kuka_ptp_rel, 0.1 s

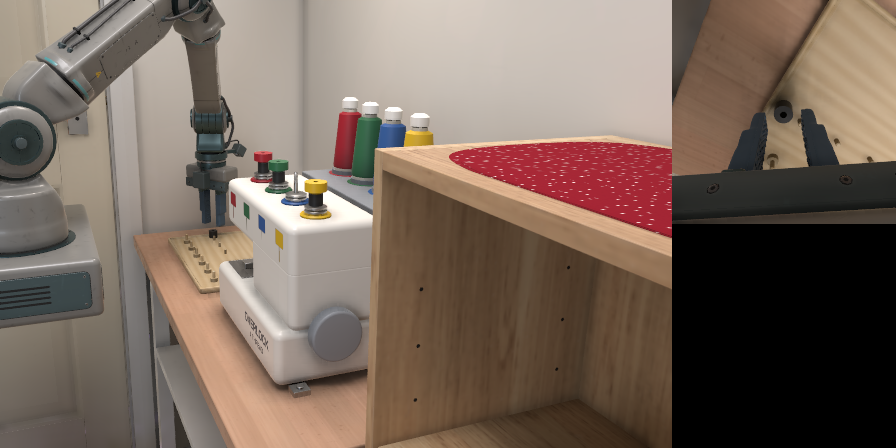R joints -18 48 32 104 -39 39 36, 440 340 751, 0 0 -100, 59 -81 0, 30. Torso joints 449. Camera 114 -1116 1160, 38 88 -27, 92 -39 2

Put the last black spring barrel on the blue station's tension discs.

PTP_REL {A1 -0.44, A2 0.54, A3 -0.58, A4 0.15, A5 -0.39, A6 -0.76, A7 0.42}
